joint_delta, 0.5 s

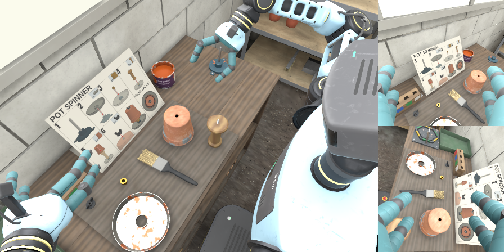R joints 80 95 -56 126 132 -67 28, 392 -222 424, 30 69 -66, 93 -7 36, 74, tips 19 -44 131, 19 46 131, -19 46 131, -19 -46 131. L joints 47 46 5 115 -91 90 -90, 488 229 516, 59 -68 -43, -72 -69 9, 112, tips 19 66 131, 19 -66 131, -19 -66 131, -19 66 131. Torso joints 801. Base. Camera 198 257 935, 25 -47 -85, -89 -46 -1

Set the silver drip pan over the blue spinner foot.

R405370423604241631485457t500523500i500478500m500478500r500522500 L500500501500500500500500 B500500500
